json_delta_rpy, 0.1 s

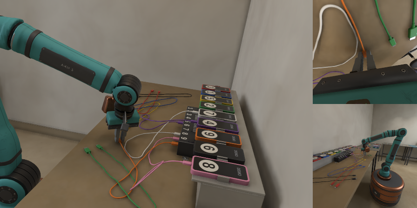R 445 32 22, -9 24 -97, -94 -35 0, 11. Camera 494 -807 513, 8 92 -37, 99 -5 10

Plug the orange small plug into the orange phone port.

{"arm": {"position": {"x": 0.3, "y": 0.0, "z": 13.7}, "rotation": {"roll": -0.1, "pitch": 0.2, "yaw": -4.6}, "grip": 0.00}}
